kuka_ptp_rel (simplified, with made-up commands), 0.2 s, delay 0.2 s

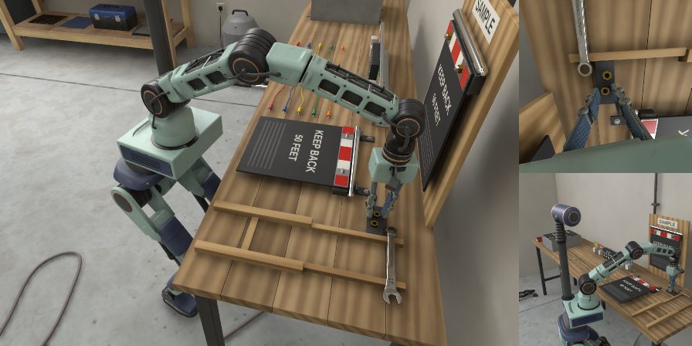R joints 8 54 19 58 -17 71 -106, 672 9 41, -1 -1 -100, -91 -42 1, 27. Torso joints 285. Base. Camera 696 -689 750, -35 65 -67, 89 46 -1

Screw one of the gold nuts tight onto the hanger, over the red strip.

PTP_REL {A1 -0.02, A2 0.09, A3 0.00, A4 -0.06, A5 -0.01, A6 0.05, A7 -0.01}
GRIP(9.1)
